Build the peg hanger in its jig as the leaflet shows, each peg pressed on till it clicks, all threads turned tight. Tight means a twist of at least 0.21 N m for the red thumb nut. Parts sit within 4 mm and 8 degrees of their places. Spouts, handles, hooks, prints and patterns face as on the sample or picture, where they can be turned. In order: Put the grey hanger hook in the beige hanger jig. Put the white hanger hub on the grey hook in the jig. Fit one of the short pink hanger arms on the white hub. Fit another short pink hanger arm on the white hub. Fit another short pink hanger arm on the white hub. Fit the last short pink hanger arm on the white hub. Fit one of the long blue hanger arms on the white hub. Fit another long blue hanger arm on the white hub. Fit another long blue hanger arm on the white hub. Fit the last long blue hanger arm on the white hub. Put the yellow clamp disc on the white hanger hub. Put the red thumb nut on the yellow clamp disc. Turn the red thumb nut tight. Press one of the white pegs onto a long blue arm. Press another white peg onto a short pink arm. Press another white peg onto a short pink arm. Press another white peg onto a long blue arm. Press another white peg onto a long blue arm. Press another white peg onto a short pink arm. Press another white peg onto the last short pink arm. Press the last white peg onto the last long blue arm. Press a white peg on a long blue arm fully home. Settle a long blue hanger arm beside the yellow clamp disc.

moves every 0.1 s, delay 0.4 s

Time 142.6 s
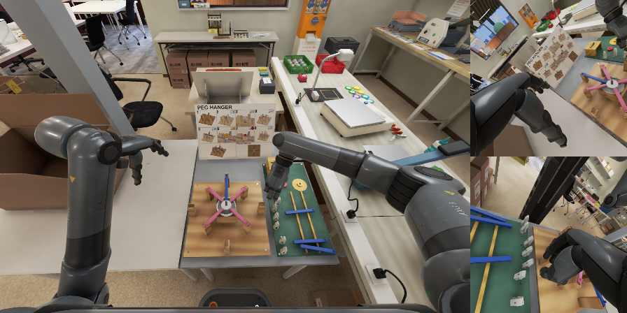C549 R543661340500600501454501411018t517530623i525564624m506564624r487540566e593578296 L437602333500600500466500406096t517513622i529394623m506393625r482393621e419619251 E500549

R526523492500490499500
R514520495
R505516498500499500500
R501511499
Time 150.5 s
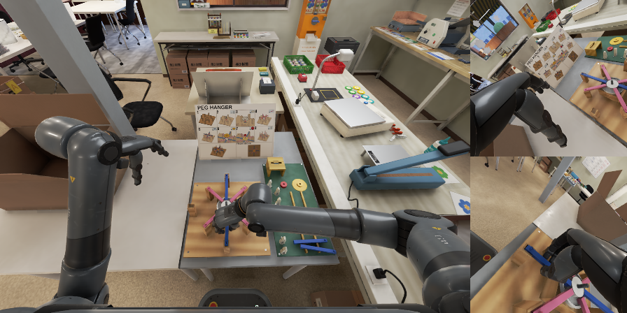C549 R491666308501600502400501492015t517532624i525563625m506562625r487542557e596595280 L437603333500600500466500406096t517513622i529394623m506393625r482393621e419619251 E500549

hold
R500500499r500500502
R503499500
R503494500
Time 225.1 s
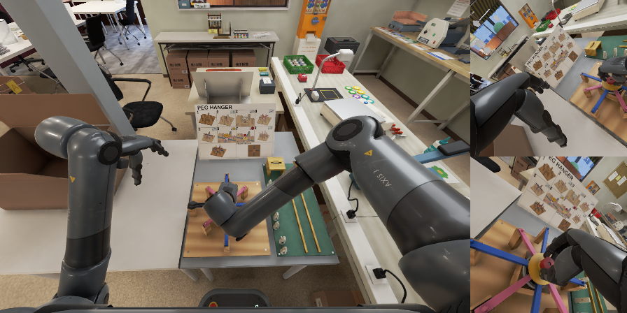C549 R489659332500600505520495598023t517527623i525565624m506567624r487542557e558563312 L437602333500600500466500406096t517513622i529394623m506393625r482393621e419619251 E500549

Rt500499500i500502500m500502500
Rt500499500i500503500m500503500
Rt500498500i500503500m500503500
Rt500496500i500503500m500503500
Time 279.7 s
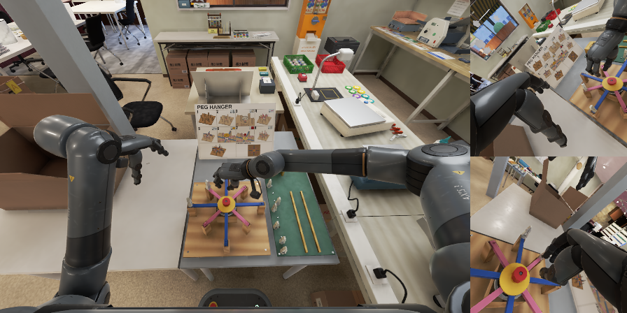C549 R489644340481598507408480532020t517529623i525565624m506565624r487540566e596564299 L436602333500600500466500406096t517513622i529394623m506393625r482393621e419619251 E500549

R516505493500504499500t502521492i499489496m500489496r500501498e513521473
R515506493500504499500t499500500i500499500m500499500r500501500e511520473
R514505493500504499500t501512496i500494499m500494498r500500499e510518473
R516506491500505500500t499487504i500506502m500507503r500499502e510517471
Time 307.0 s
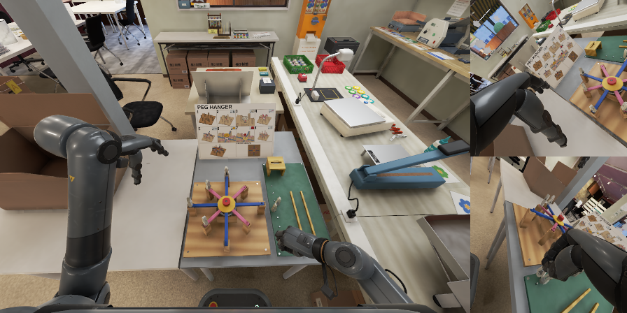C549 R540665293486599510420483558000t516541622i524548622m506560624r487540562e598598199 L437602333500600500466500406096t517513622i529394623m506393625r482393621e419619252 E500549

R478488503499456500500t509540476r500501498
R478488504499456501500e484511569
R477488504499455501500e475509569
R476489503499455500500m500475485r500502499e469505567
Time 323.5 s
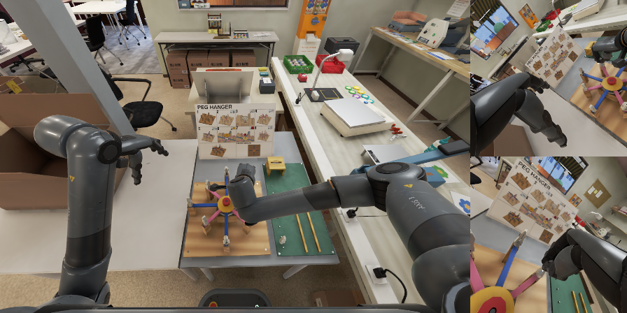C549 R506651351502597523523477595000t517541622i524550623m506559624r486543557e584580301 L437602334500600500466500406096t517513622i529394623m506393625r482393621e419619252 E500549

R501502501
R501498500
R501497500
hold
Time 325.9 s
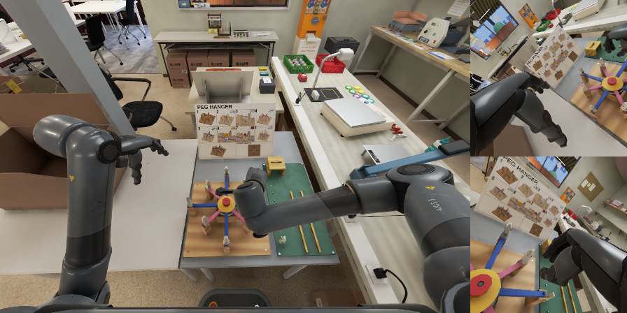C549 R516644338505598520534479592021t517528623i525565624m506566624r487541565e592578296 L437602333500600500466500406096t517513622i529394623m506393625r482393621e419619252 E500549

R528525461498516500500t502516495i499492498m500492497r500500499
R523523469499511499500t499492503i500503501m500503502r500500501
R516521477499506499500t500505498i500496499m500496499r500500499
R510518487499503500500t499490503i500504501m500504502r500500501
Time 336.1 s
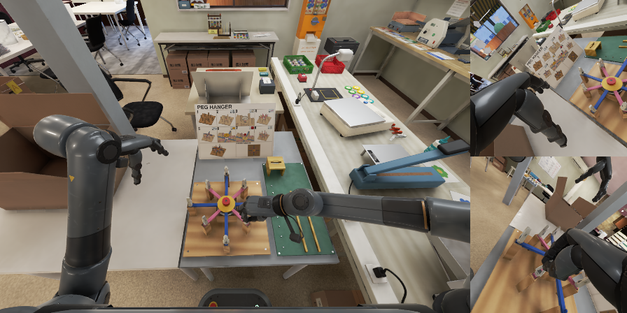C549 R510652312478597506406477524000t516541622i524550623m506560625r486543556e615571275 L436602334500600500466500406096t517513622i529394623m506393625r482393621e419619252 E500549

R500498500t507538477
Rt506532483i499486493m500478489
Rt505529485i499488494m500480490
hold
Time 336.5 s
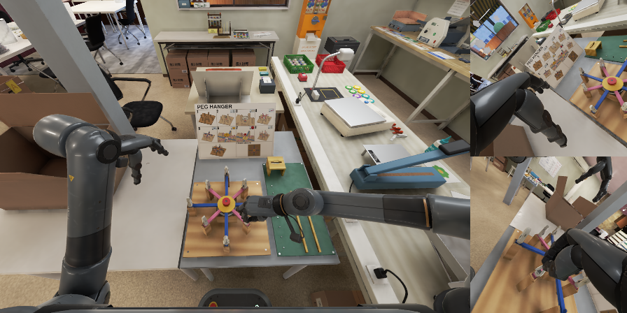C549 R511651311478597505405478524000t516541622i524550623m506560625r486543556e616569274 L437602333500600500466500406096t517513622i529394623m506393625r482393621e419619252 E500549

hold
R500501500t503516494i500494498m500489496
Rt500501500i500499500m500499500
R500501500t500499500i500501500m500501500
Rt500499500i500502500m500502500
Rt500499499i500503499m500502499
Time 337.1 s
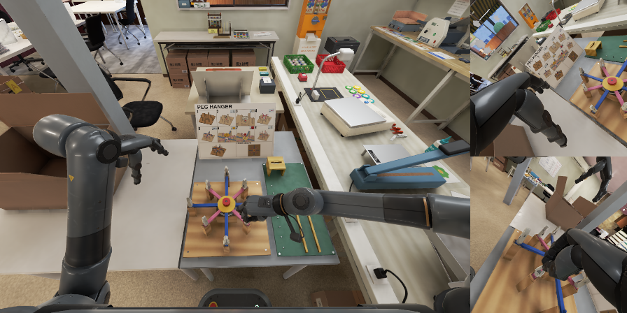C549 R511651311478598505405478524000t516541622i524550623m506560625r486543556e616569275 L437602333500600500466500406096t517513622i529394623m506393625r482393621e419619252 E500549

R500499500t500498499i500503500m500502499
R500492500t500491500i501511501m500507499r500498504
R501484501t501491501i501511502m500506499r500497506
R507478505500501500500m500502499r500498507
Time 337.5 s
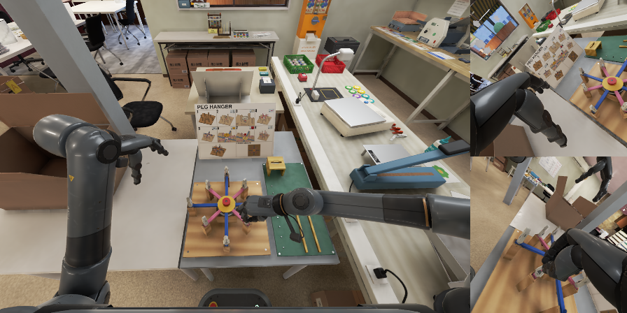C549 R510651311478598505405478524003t516538623i524552623m506562626r486543556e616570275 L437602333500600500466500406096t517513622i529394623m506393625r482393621e419619252 E500549

R516480512500504500500m500498500r500499506
R528493521499512499500i500502500m500497500r500500505
R538511527499520498500
R543522531499525498500
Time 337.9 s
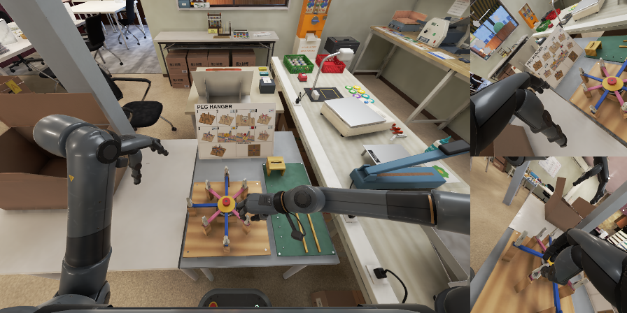C549 R511648311478597505405478524016t516531623i525560624m506568625r487541559e616567275 L437602333500600500466500406096t517513622i529394623m506393625r482393621e419619252 E500549

R541528531499526499500t500502500i500498500m500497500r500500501
R535530528499525499500t500505499m500498499
R529531522499522498500t502519494i499491497m500491496r500500498
R521528516500515498500t500502500i500499500m500499500r500499500e491497518
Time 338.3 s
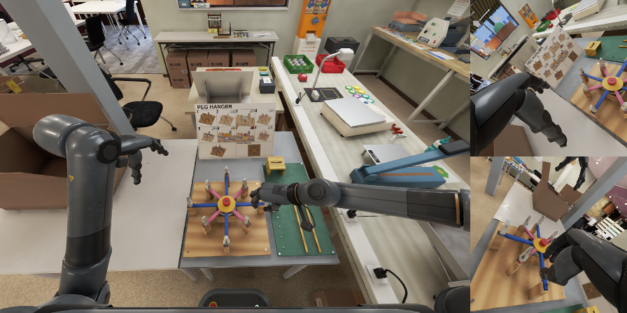C549 R524646321482598508412480544021t517528623i525565624m506566624r487540566e620561270 L437602333500600500466500406096t517513622i529394623m506393625r482393621e419619252 E500549

R514526509500509499500t502515495i499492498m500492498r500500498e494510508
R507521503t499491503i500503502m500503502r500500501
R504516501t501507498i500497499m500496499r500501500
R501511501t499490503i500505501m500504502r500500501
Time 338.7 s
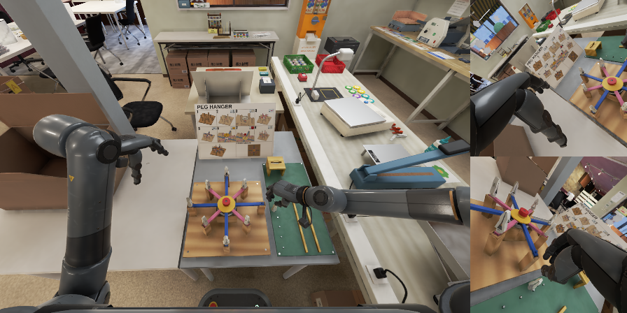C549 R537658331486598511430482569011t517534622i525562624m506562623r487540566e618558274 L436602333500600500466500406096t517513622i529394623m506393625r482393621e419619252 E500549

R500507500i500503501r500500501
hold
R499500500
hold
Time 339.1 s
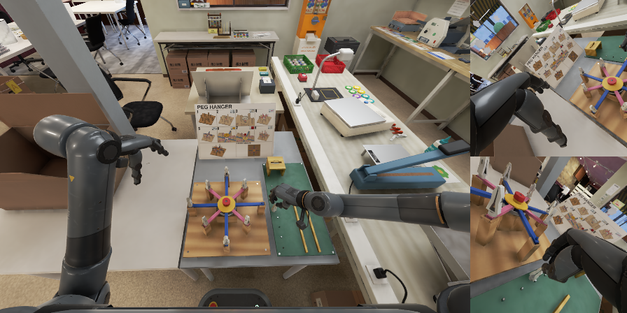C549 R541667334488598512435483574005t517538622i525559624m506559623r487540566e617564275 L436602333500600500466500406096t517513622i529394623m506393625r482393621e419619252 E500549

hold
R500500500
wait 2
R500502500501500499500
R500505500
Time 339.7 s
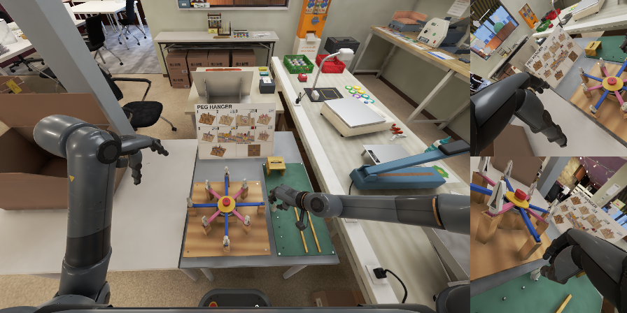C549 R541669334488599512435483574013t517532623i525562625m506562624r487540567e617566275 L437602333500600500466500406096t517513622i529394623m506393625r482393621e419619251 E500549

R500508500
R501511500
R501511500
R500509500500499500500t500502500i500496500m500497500
R500505500t500504500i499494500m500495500
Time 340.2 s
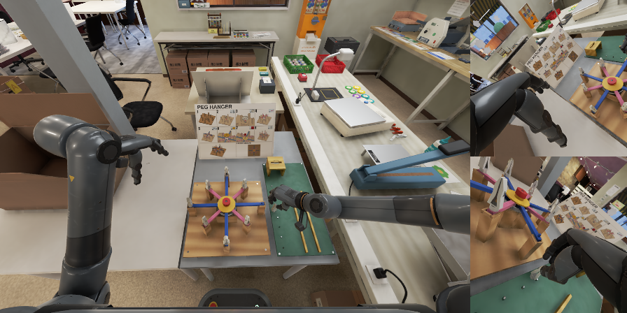C549 R541670334489598513435483574013t517532623i525562625m506562624r487540567e616566276 L437602333500600500466500406096t517513622i529394623m506393625r482393621e419619252 E500549

R500502500m500495500
Rt500504501i499494500m500495500
Rt500499500i500497500m500499500
Rt502517494i499491497m500491496r500500498
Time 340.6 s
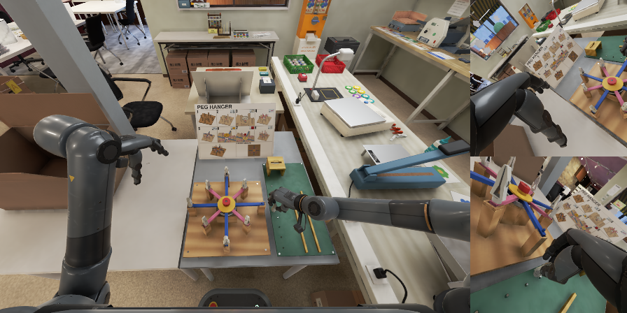C549 R541674334489598513435483574013t517532623i525561625m506561625r487540567e616571274 L437602333500600500466500406096t517513622i529394623m506393625r482393621e419619252 E500549

Rt504533483i499484491m500484490r500500497
Rt506543474i498479488m500478486
R500500500t505537478i499484491r500500497
Rt504531484i499487494m500480489r500500497
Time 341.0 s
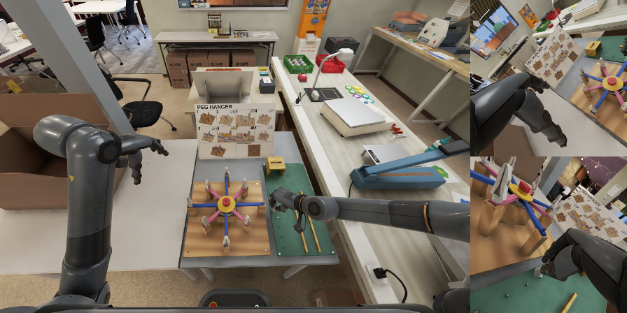C549 R541675334489598513435483574006t517534624i524554625m506558625r487540567e616571274 L437602333500600500466500406096t517513622i529394623m506393625r482393621e419619252 E500549

R500499500t504527487i499489495m500481490
R500491500r500500497
R499483499
R495482499500496501500
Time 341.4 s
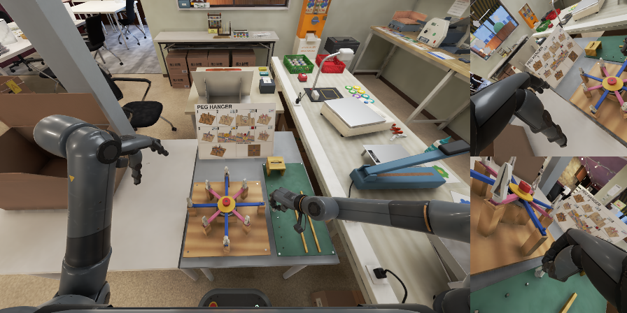C549 R541675334489599513434483574000t517540622i524550623m506558625r487540563e616572274 L437602333500600500466500406096t517513622i529394623m506393625r482393621e419619251 E500549

R497488499500493500500r500501497e508520471
R503492500500493499500t504529485i499488494m500480489e507530462
R505491500500493500500t503527487i499489495m500481490e504525468
R502490500500492501500t503529485i499488494m500480488r500501499e501516480
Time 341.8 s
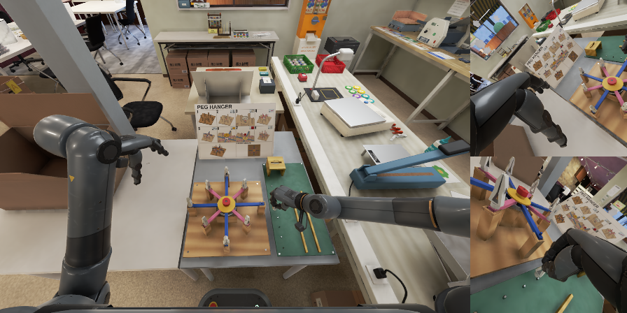C549 R540670334488598513434483573000t517539622i524550623m506558625r487540560e616568274 L437602333500600500466500406096t517513622i529394623m506393625r482393621e419619251 E500549

R499490501500491500500t504533482i499486493m500478487e500509489
R498490501500490500500r500501499e499507494
R498484501500479500500t503527487i499489495m500481489r500501499
R498477500500466501500i499490495
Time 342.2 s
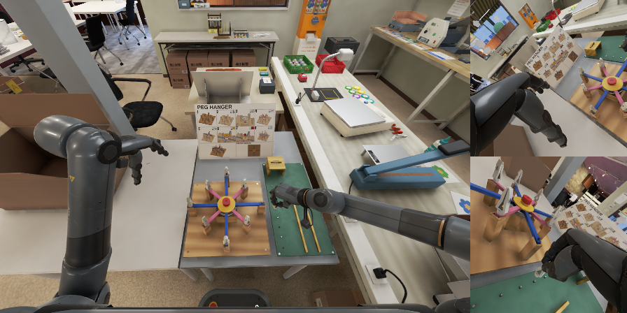C549 R541666334487598512426483565000t517539622i524550623m506558625r487541557e619577262 L436602333500600500466500406096t517513622i529394623m506393625r482393621e419619252 E500549

R496472500499459502500t504529485i499489494m500479488
R493472501499457501500t504533482i499486493m500477487
R488474500499456500500t505537478i499484492m500475485
R483478499499457500500t506538477m500475484
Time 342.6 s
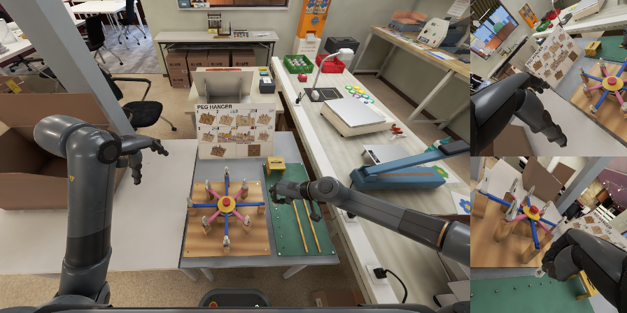C549 R541660334485599508412483545000t517539622i524550623m506558625r486543556e619580259 L437602333500600500466500406096t517513622i529394623m506393625r482393621e419619251 E500549

R479482498499461500500i499484491
R477487497499466499500t506539476i499483491m500473483
R481496496499478499500
R487504497499491499500
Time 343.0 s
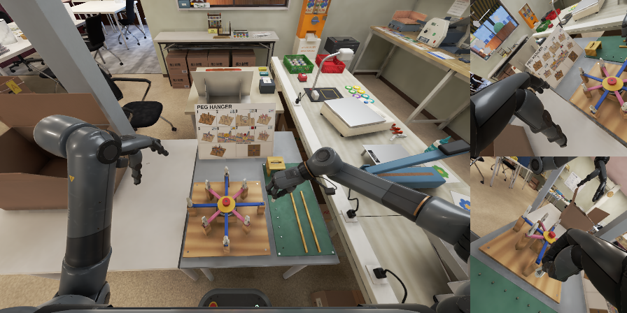C549 R537649333482598496403481485000t517539622i524550623m506558625r486543556e613582270 L437602333500600500466500406096t517513622i529394623m506393625r482393621e419619251 E500549

R494507498t506537478i499484492m500474484
R498506499t504532483i499488494m500477486
R500504500t503528487i499490496m500478488
hold
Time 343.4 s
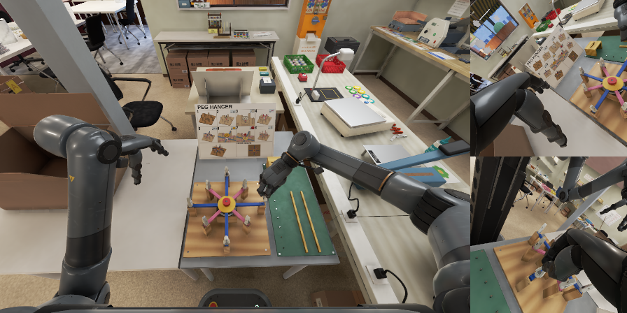C549 R529645332485598488417481448000t517540622i524549623m506558625r486543556e603582285 L437602333500600500466500406096t517513622i529394623m506393625r482393621e419619251 E500549

hold
R500500500
hold
hold
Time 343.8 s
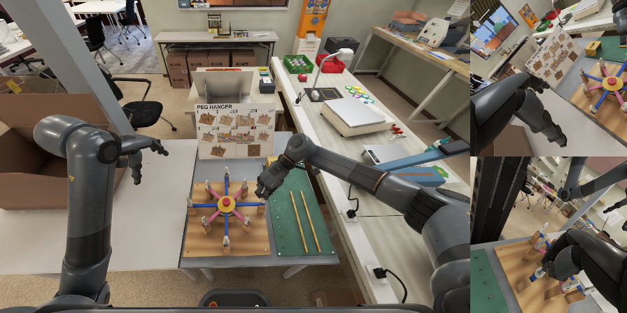C549 R527648331485598488417481447000t517539622i524550623m506558625r486543556e600583286 L436602333500600500466500406096t517513622i529394623m506393625r482393621e419619251 E500549

hold
R500503501498501502500
R500506501497502504500
R500507500498502503500
R500505500
R499503500
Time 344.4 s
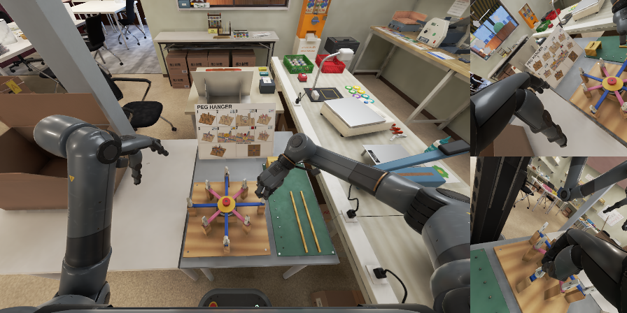C549 R528648332485598488417481447000t517539623i524549623m506558625r486543556e600583286 L437602333500600500466500406096t517513622i529394623m506393625r482393621e419619251 E500549

R498502499
R499501498t504533482i499488494m500476485
R502501497t505537479i499486493m500474483
R504501499t506540475i499484491m500472481
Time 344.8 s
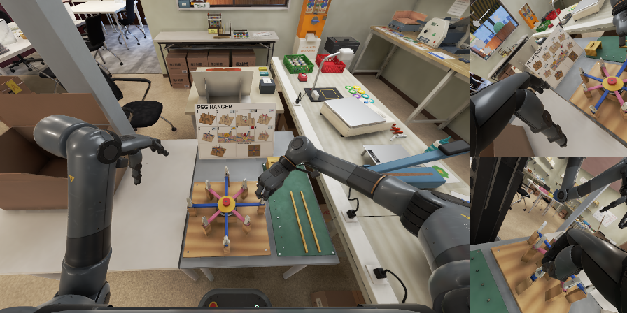C549 R527650332481597485417476450000t517539623i524549623m506558625r486543556e599585285 L437602333500600500466500406096t517513622i529394623m506393625r482393621e419619251 E500549

R503501502
R501501504t507540475i499484491
R498501503i499484492m500471481
R497502501
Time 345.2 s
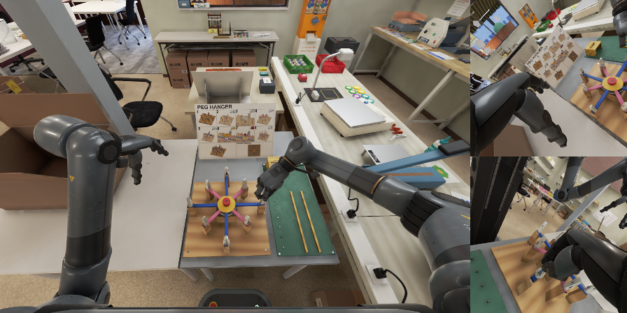C549 R527650331482597485417477450000t517539623i524549623m506558625r486543556e600585285 L437602333500600500466500406096t517513622i529394623m506393625r482393621e419619251 E500549

R497503499
R499505498
R501507498
R502507499
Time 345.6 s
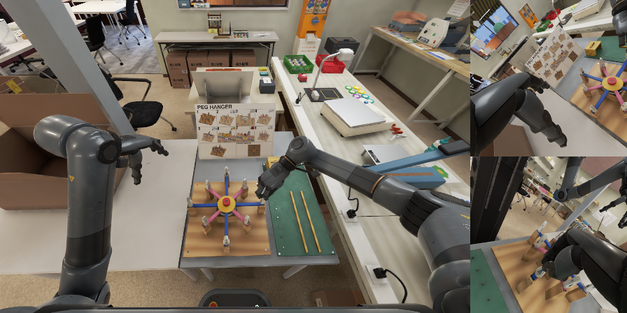C549 R528650332481597485417477450000t517540622i524549623m506558625r486543556e599585286 L437602333500600500466500406096t517513622i529394623m506393625r482393621e419619252 E500549

hold
hold
R500506500
hold
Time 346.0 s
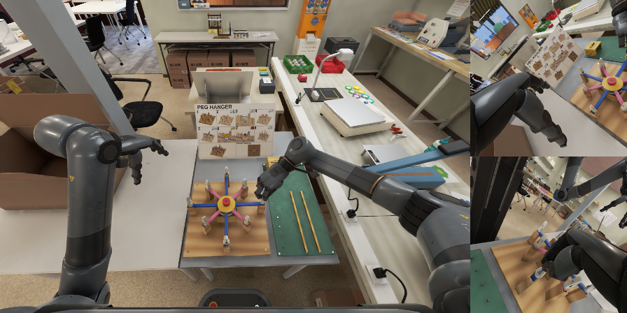C549 R527651332481597486417477450000t517540622i524549623m506558625r486543556e599585286 L437602333500600500466500406096t517513622i529394623m506393625r482393621e419619252 E500549

hold
R501513500
R501519501
R501518500t507540475i498480489m500475486
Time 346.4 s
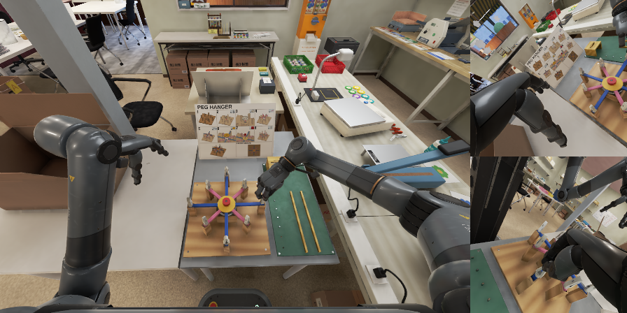C549 R528651332481597486417476450000t517540622i524549623m506558625r486543556e599586286 L437602333500600500466500406096t517513622i529394623m506393625r482393621e419619252 E500549

hold
R501510499
R501506499
R500502499
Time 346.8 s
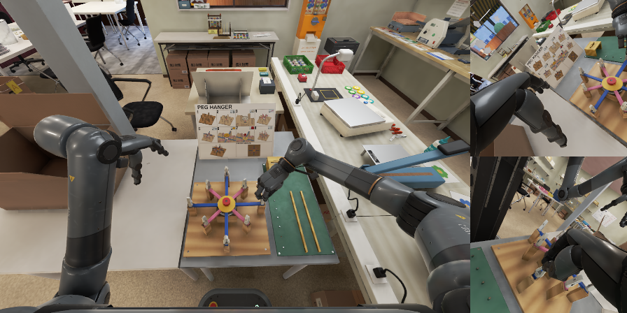C549 R527652333481597486417476450000t517540622i524549623m506558625r486543556e598586287 L437602334500600500466500406096t517513622i529394623m506393625r482393621e419619252 E500549

R500498499
R500498499
Rt507541475m500473485
hold
